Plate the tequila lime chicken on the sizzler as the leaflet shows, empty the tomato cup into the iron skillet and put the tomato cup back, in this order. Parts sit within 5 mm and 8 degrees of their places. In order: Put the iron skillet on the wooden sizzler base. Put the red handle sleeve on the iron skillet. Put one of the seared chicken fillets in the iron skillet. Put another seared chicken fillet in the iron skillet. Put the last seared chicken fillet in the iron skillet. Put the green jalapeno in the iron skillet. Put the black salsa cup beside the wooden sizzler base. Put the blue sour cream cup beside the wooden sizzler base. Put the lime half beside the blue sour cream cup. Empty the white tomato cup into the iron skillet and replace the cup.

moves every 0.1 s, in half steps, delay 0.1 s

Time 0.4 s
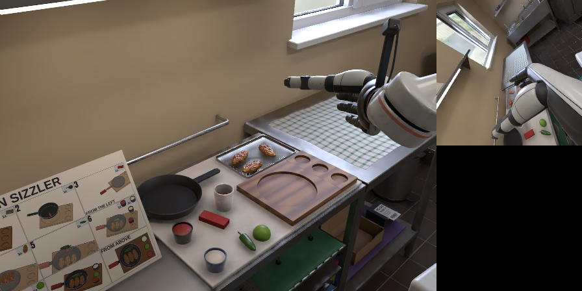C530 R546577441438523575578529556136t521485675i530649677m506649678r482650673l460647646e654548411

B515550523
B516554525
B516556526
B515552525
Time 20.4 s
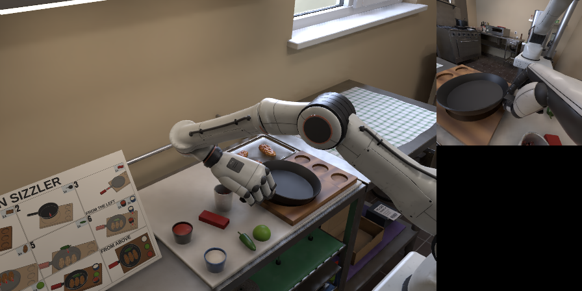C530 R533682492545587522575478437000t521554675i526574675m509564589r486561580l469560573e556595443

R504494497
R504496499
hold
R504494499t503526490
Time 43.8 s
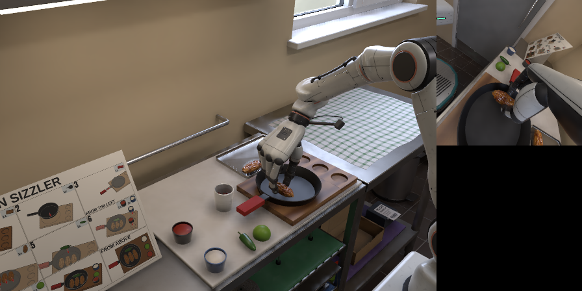C530 R545682503498600498427497432015t521541676i522590677m509564589r485561580l469559572e600566449

R502512498
R502504498
hold
hold
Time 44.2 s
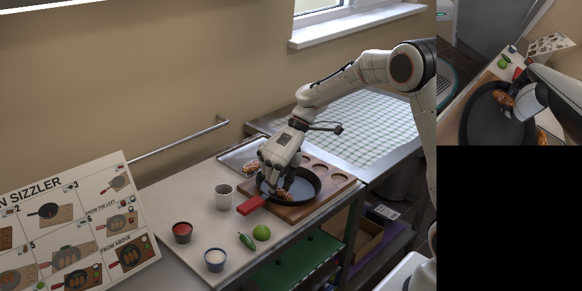C530 R544685503498600498427497432015t521541676i522590677m509564589r485561580l469559572e600567449

R500500498500498500500t502522494i503480494
Rt500507498i501493498
R500500498502498500500t500499500i500501500
Rt500499500i500501500
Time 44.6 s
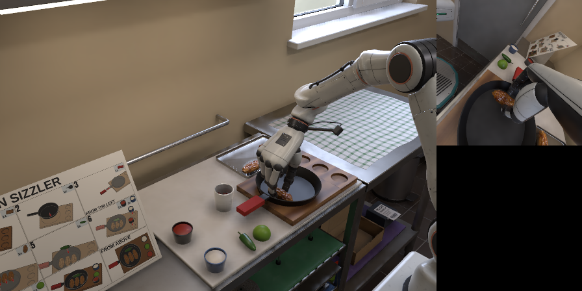C530 R544685503498600499428498431017t521540676i521592677m509564589r485561580l469559572e600567449

Rt500499500i500501500
hold
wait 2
R502488498t500498500i500502500
R502476498500502500500r501500500l499500500
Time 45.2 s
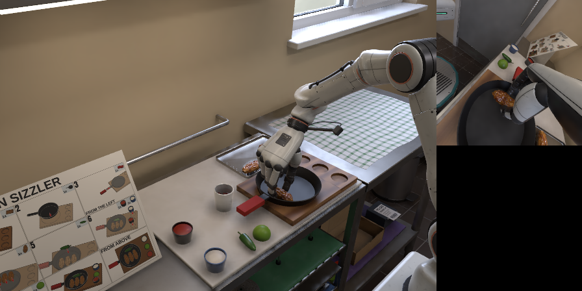C530 R544685503498600499428498431020t521537676i521593677m509564589r485561580l469559572e600567449

R498462502500510500500i500502500m500500501r501500501l499500501
R496456511500518500500t500499500i500502500m500500503r501498506l500499502
R491460520500528498500t500499500i500503500m500498510r500498505l501497507
R488472526500534498500m500499506r500496506l501499504
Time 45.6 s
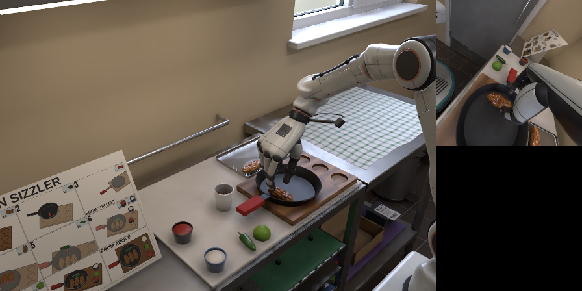C530 R543676505499600499419499441023t521536676i522597677m509563594r487559585l468557576e602564445

R486482535500538498500t501499501m500499510r500497505l501498507
R484488537502538498500i500500501m500500508r500498505l501499506
R482492538502538500500l501498504
R482494538502538500500r499500502l501500502
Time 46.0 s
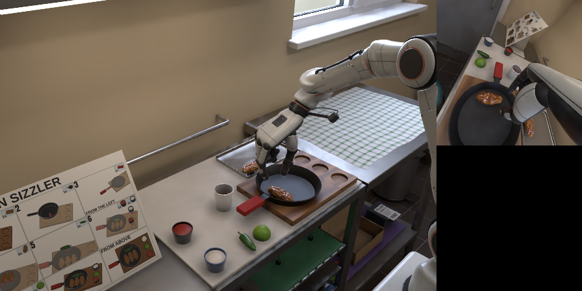C530 R539674513501600498406500467024t522535677i522599678m509562604r487556591l469555583e603563445

R485496539504538499500m500500501r499501502
R485496539504538499500
R485496539504538497500r500501502
R483496540504538497500
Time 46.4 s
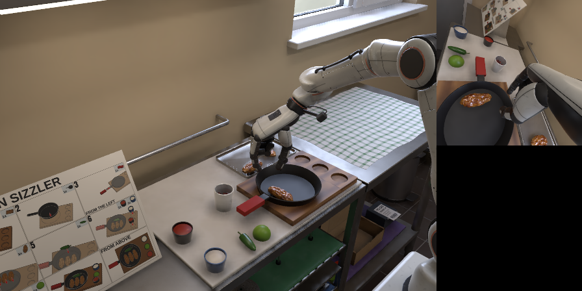C530 R536674522502600498400502495024t522535677i522599678m509561605r486556593l470556584e602563444

R483498540504538499500
R484498537504538501500
R484498537504538499500
R484500537504536499500
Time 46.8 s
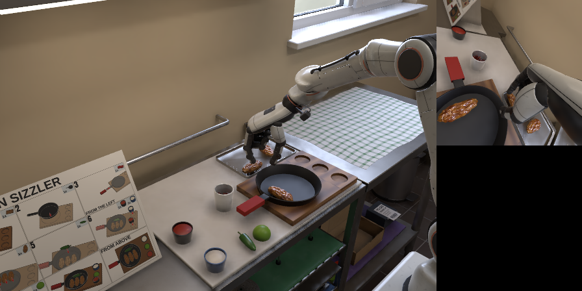C530 R532674531503600498403503525024t522535677i522599678m509561605r486557594l470556584e601563444

R485502539506538501500
R487502539506538501500
R488502537507536503500
R488506537507536503500
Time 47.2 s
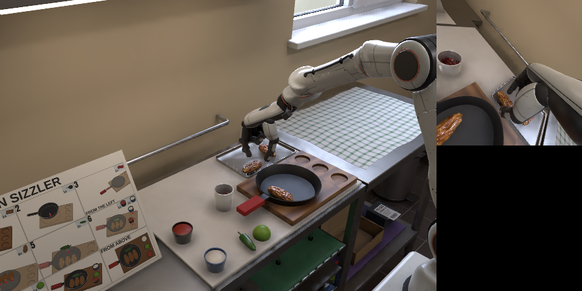C530 R529675540501600499414502551024t522535677i522599678m509561605r486557594l470556584e599564445

R489512532505536503500
R490518526505532503500
R495522517505524503500
R498522511504518501500
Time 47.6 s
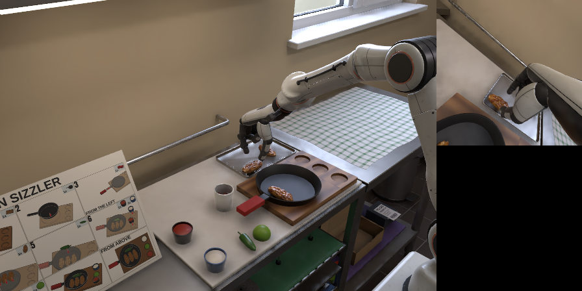C530 R527679546499600500428499570024t522535677i522599678m509561605r486557594l470556584e597565446

R499512504
R500504500502502500500
hold
R502498498
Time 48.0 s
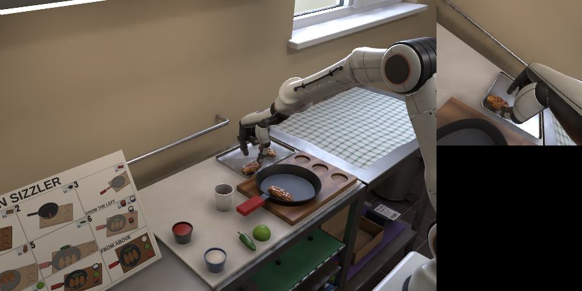C530 R526681547499600501432499573024t522535677i522599678m509561605r486557594l470556584e596566446

R500500498t500498500i500502500
R499514496t500497500
R501528494
R501528494
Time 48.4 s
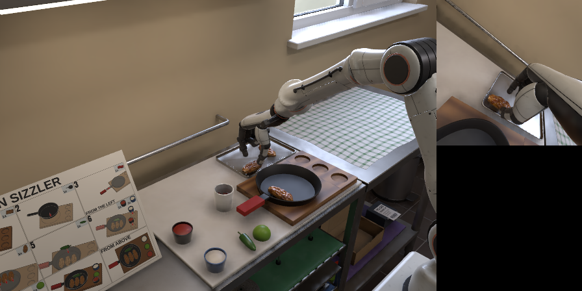C530 R526684546499600501432499573028t522532677i522600679m509562605r486557594l470556584e595567447

R500518498
R496506503
R491500508
R488500512
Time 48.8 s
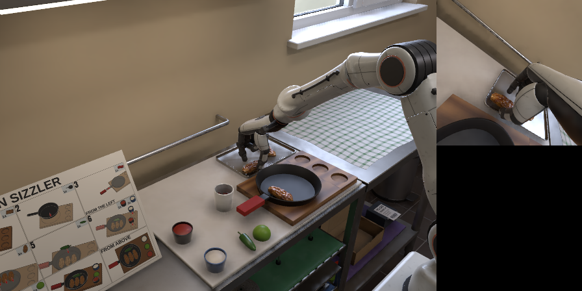C530 R525686547499600501432498573028t521532677i522600679m509562605r486557594l470556584e594568449

R488504512
R493504507
R500504500
R505508495502502502500
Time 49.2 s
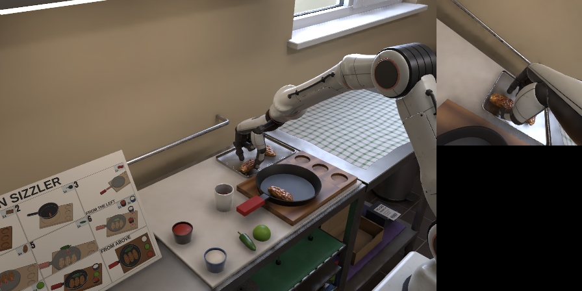C530 R523688549499600501431499573028t521532677i522600679m509562605r486557594l470556584e593570450

R505510495
hold
hold
Rt500504500i500496500
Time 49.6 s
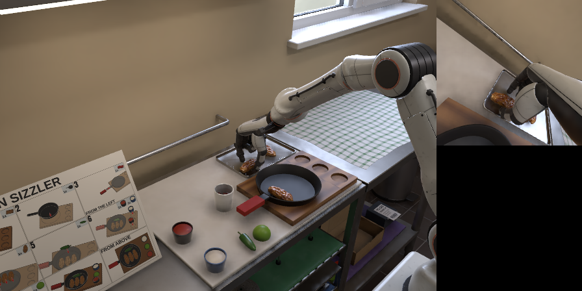C530 R524689549499600502432498573028t522532677i522600679m509562605r486557594l470556584e593570450

Rt500509500i500490500
Rt500505500i500495500
R500504500t500510498i500491498m500500499r500501499l500500499
Rt501520495i502481494m500500496r500500496l500500497
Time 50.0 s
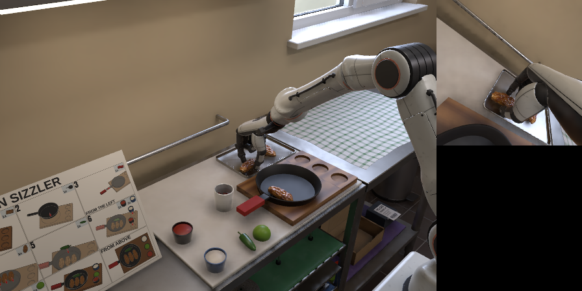C530 R524689549499600501432498573019t521537677i522593678m509561605r486557593l470556584e593570450

Rt503531491i504472490m500500495r500500496l501501496
R502500498t503531491i505471490m500500495r500500496l501501496
R502488498500498502500t503531490m500500495r500500496l501501496
R502472498500496502500m500500496r500501496l501501497
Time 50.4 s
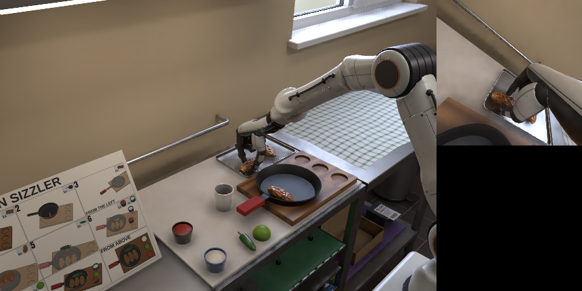C530 R524688549499600501432498573014t522540676i523590678m509562598r486557588l470557579e593570450

R503458495500488502500t502529491m500500496r500501496l500501497
R507452493500476500500m500500496r500501496l500501497
R512456488500468498500m500500496r499501496l500501497
R518460485500464498500t503529491m500501496r499501497l500501497
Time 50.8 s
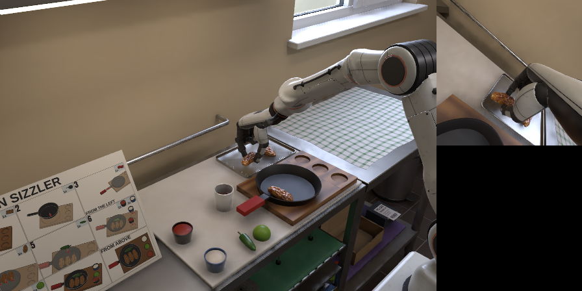C530 R525679547499600501421498561014t521541676i523591678m509562593r486558582l470558575e596567448

R523468482498462500500
R530478476498462500500m500502498r500502498
R534486474498464500500
R536490471496464501500
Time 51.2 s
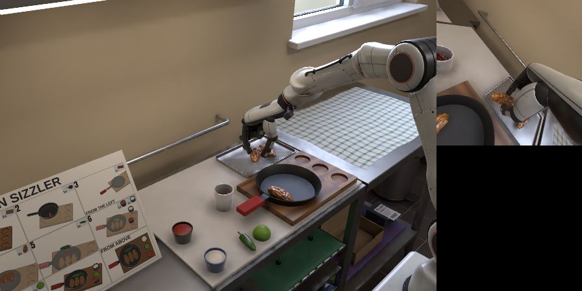C530 R531674543499600502407498537015t521541676i523591678m509564590r486560580l469559573e600566448

R538494471496464499500
R538496471498462498500
R538496471498462500500
R540498471496464501500
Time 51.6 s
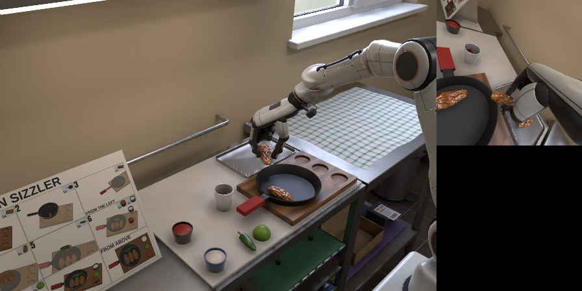C530 R538673536498600502400498509015t521541676i523591678m509564589r486560580l469559573e604566449

R537500469496464499500
R537500469498462498500
R539500469498462500500
R539502469498464498500
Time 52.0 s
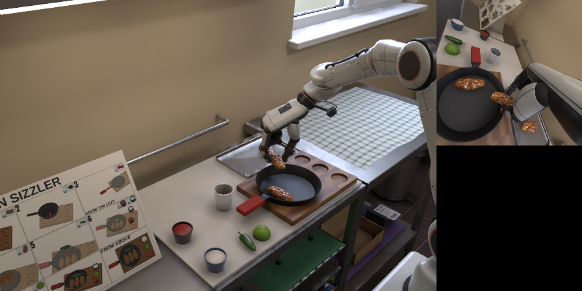C530 R546673530498600501402498481015t521541676i523591678m509564589r486560580l469559573e606566451

R539502469498464498500
R539502469496462499500
R540504471496462499500
R538506471498464498500t504529491r499501499
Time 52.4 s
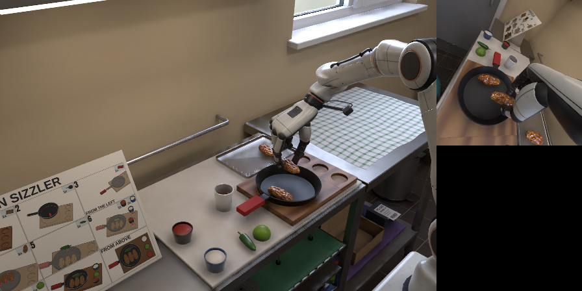C530 R554674524497600500411498455015t521541676i523591678m509564589r486560580l469559573e607567452

R534508474498466498500
R532512476497468496500
R525518483497474496500
R518520487498482498500
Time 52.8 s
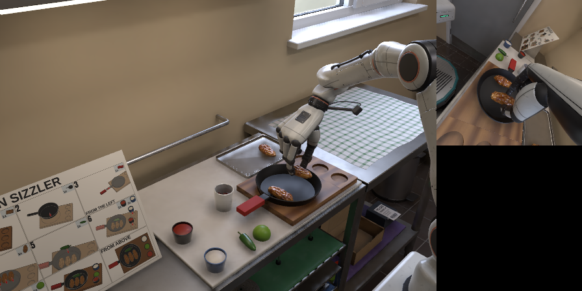C530 R560676519498600499424498435015t522541676i523591678m509564589r485561580l469559573e607569454

hold
hold
R502498498500498498500
hold
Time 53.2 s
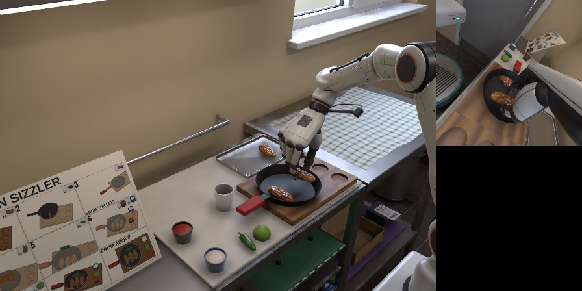C530 R561678518499600499427498432015t522541676i523591678m509564589r485561580l469559573e607570455

R500500498500500500500
R500500498500504500500
R498504498500508500500
R497510496500512498500
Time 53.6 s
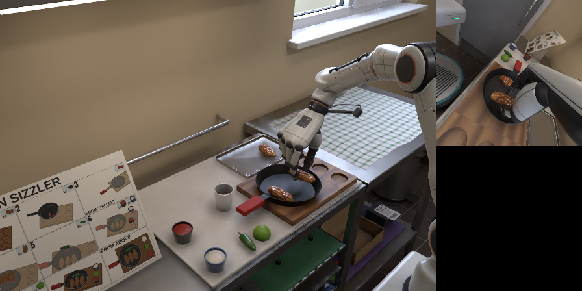C530 R561679518499600499425498434015t522541676i523591678m509564589r485561580l469559573e607570455

R497516496500516498500
R498520498500514498500
R500520498500510500500
R502516498
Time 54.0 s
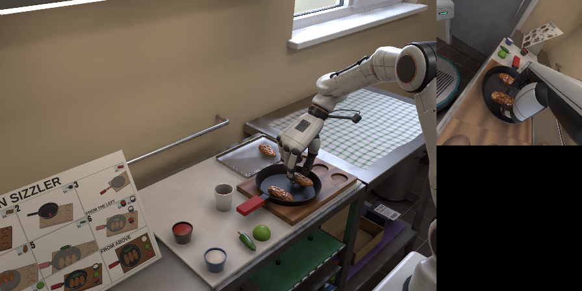C530 R560683518500600498419499442015t522541676i523591678m509564589r485561580l469559573e607570455

R502510498
R502504498500500500500
hold
hold
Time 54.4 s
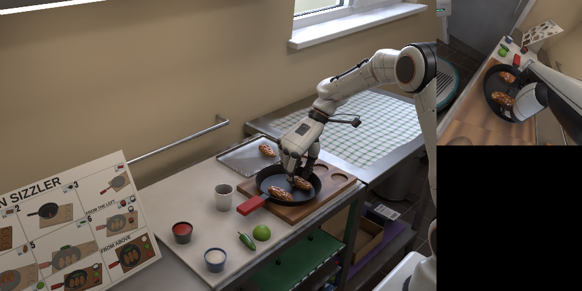C530 R561685518500600497418499443015t522541676i523591678m509564589r485561580l469559573e607570456

R500498498t503522494i502479493
R500500500t501508498i500493498
Rt500499500i500501500
Rt500499500i501501500
Rt500499500i501501500
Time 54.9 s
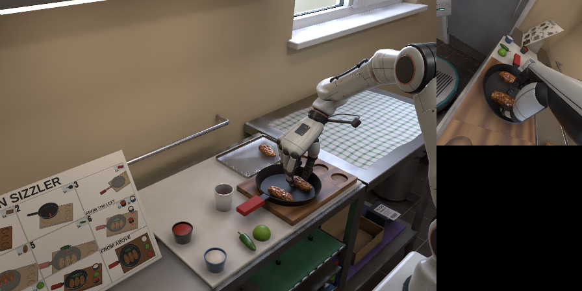C530 R560685518500600497418498443019t522539676i523593678m509564589r485561580l469559573e607570456

hold
R500496498t499498500i500502500
R500488498t500498500
R500476500
R499456506505500503500t500499500m500499505r501499502l500499502
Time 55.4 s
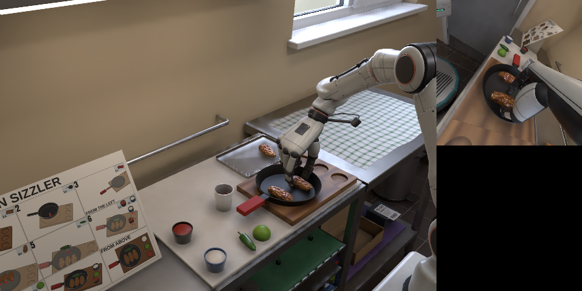C530 R560684518500600497418499442022t522536676i523595678m509564589r485561580l469559573e607570455

R494442521507502505500i499501500m500499508r501499505l501496504
R483450552512502508500m500500508r501496507l500498507
R471472580514502512500t499500500i498502500m499500508r500498509l500499504
R466488595517504513500i499501500m500498506l501500502
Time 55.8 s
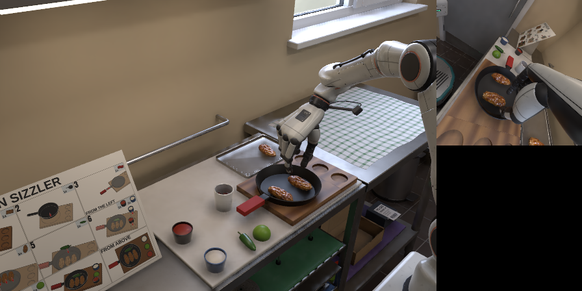C530 R557673527495600505418499443023t522536676i522597678m509563598r487557586l469556578e607570456

R464494598519504513500m500499505r499501505l501500502
R466498595521504513500m500500503r499500503
R466500597522504512500l500500502
R468502597522504512500m500500501r500500501l500500502
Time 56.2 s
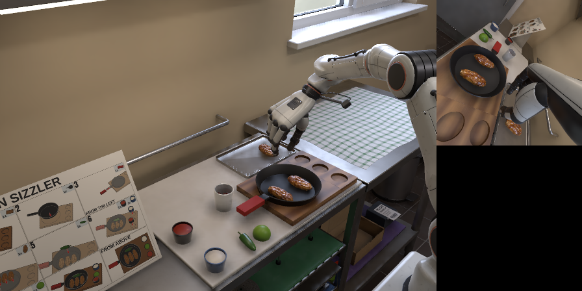C530 R549672549486598517416498445023t521536676i522598678m509562604r486557593l469556581e605580466

R466506597523506514500m500500501l500500502
R469516589521504515500l501500502
R473526578521504513500
R481532556516504507500l501499502
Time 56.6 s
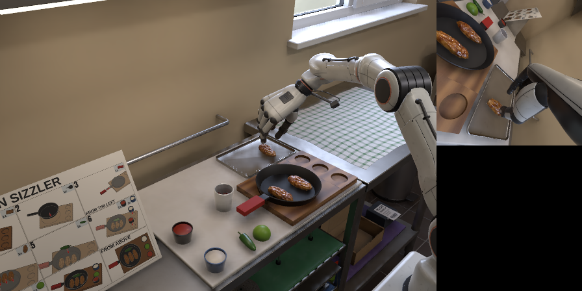C530 R542675570478593531415498447023t521536676i522598678m509562605r486557593l470556583e604594475

R489530532511502504500
R494520513
hold
hold
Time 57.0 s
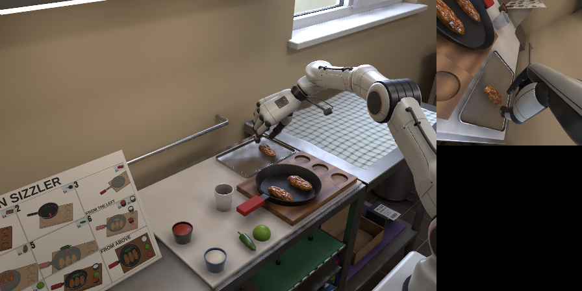C530 R539680577476590536415498448023t521536676i522598678m509562605r486557594l470555585e603598477

hold
hold
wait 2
R500496498
hold
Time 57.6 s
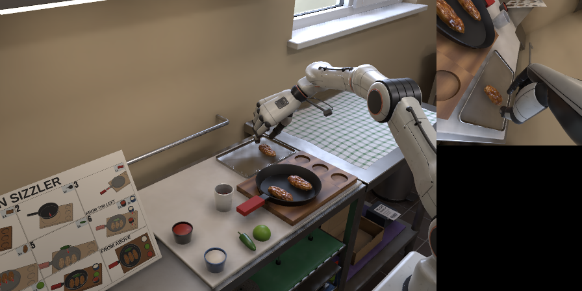C530 R539680577476590537415498448023t521536676i522598678m509562605r486557594l470555585e603598477

R500498498
hold
hold
R499510496t500498500i500501500
R497522496
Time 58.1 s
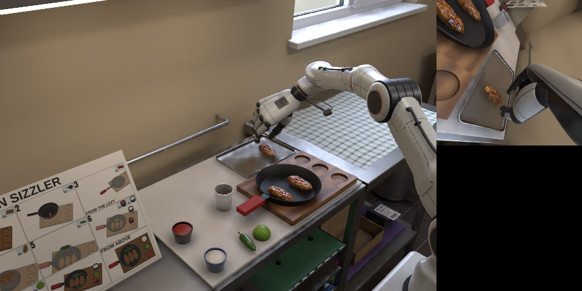C530 R539681577476590537415498448023t521535676i522598678m509562605r486557594l470555585e603598477

R497534496
R500534498500500502500
R502526498
R502514498500500500500
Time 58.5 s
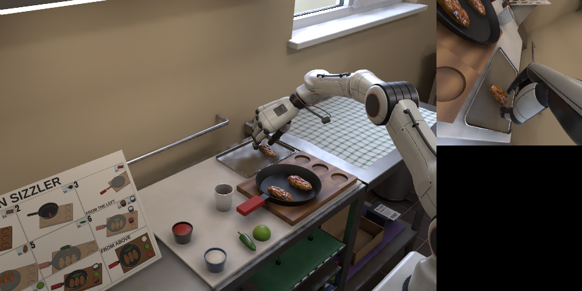C530 R539688577475590536415498448025t521534676i522599678m509562605r486557594l470555585e603601478

hold
hold
Rt501503500i500497500
R499502496t501508500i500492500
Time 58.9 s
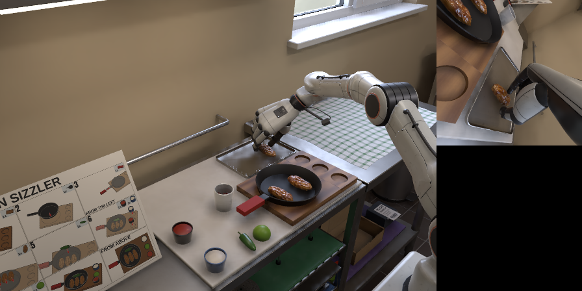C530 R539689577476590536415498448025t521534676i522598678m509562605r486557594l470555585e603601478

Rt501512500i500488500
Rt501511500i500489500
Rt501500500i500498499
Rt502511497i502488496m500500498r500500498l500501498
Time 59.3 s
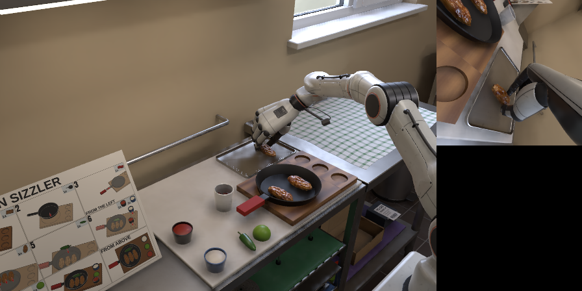C530 R539689577476590537415498448016t520540677i521592679m509562605r486557594l470555585e603601478

Rt503522493i504477492m500499495r500500496l501500496
Rt504531489i505471489r500500496l501501496
R502500498t504530490m500500495r500500496l501501496
R502488498t504530490i505470489m500500495r500500496l501501496
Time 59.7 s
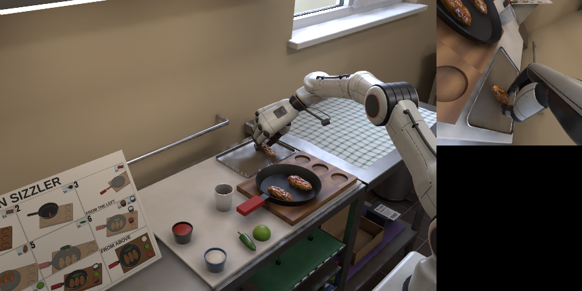C530 R538689577476590536415498448012t520542676i522590678m509561600r486557589l470556580e603601478

R501472496m500500496r500501496
R503446485t503523493i503476492m500500496r500501496l500501497
R505432469502496500500t502515496i501483495m500500496r500501496l500501497
R508436444500492500500t502514497i501485496m500500496r500501496l500501497
